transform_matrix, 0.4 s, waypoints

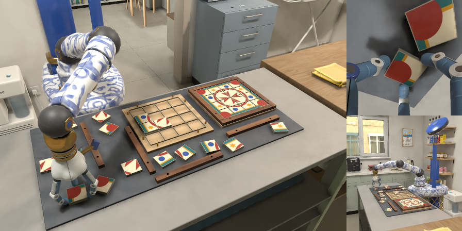R 616 -126 26, 0 -1 -100, 100 -8 0, 55, tips 0 -32 147, 33 18 147, -32 18 147. Base. Camera 1181 -119 680, -70 37 -61, 46 89 1
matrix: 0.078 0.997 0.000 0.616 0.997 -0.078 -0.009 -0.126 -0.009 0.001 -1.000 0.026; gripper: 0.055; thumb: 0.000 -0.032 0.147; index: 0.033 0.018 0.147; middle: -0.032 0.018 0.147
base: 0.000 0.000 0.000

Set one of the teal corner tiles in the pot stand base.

matrix: 0.072 0.997 -0.001 0.616 0.997 -0.072 -0.004 -0.126 -0.004 -0.001 -1.000 0.026; gripper: 0.036; thumb: 0.000 -0.026 0.145; index: 0.022 0.013 0.144; middle: -0.020 0.012 0.144
